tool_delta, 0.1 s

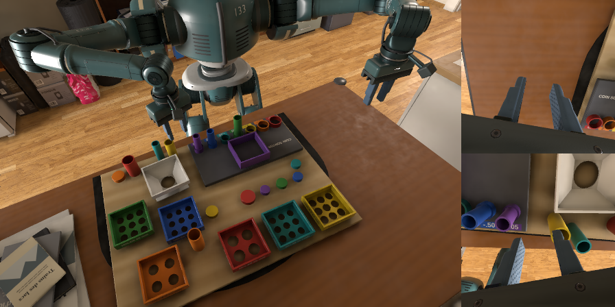R -188 553 544, 0 100 0, -75 0 -66, 38. L 375 487 580, 1 100 0, -95 0 -30, 33. Base. Camera 683, -4 77 63, 100 5 0

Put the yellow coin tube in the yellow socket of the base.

R489528511500500490500 L500500500 B500500500
